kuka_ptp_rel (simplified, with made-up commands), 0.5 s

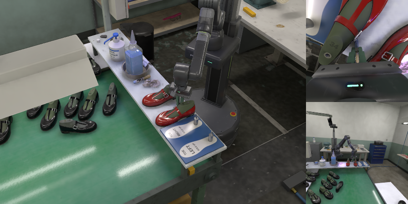R joints -18 55 72 0 55 6, 625 110 33, -4 -1 -100, 19 -98 0, 9. Torso joints 497. Base. Camera 1737 716 1243, -59 -42 -69, -57 82 -1

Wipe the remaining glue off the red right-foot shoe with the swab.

PTP_REL {A1 5.24, A2 4.37, A3 -8.69, A4 -0.23, A5 4.31, A6 -5.10}
GRIP(0.0)
